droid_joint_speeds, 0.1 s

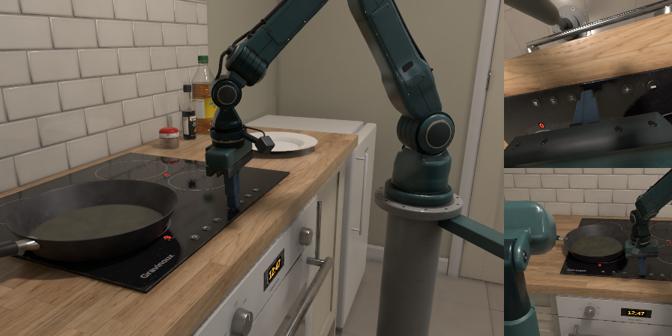R joints 8 27 114 6 42 33, 389 -79 932, -8 -7 -99, 70 70 -11, 0. Camera 638 681 1239, -34 -90 -29, -93 36 0

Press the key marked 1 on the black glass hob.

[0.00, 0.00, -0.01, 0.00, 0.02, 0.00, 1.00]
